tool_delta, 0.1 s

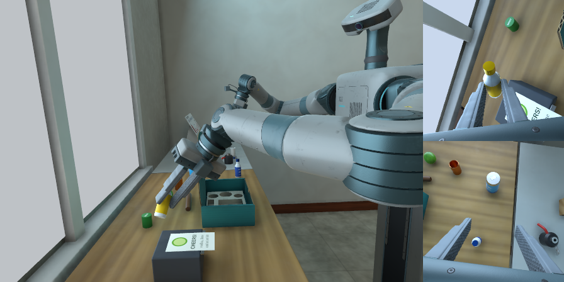R 74 188 1292, -41 91 1, 4 1 100, 86. L -128 263 613, -65 75 11, 70 55 46, 29. Base. Camera 1248, -1 18 98, 100 5 0

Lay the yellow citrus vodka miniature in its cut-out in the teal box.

R500501500499500500500 L502522443497492536494 B500500500
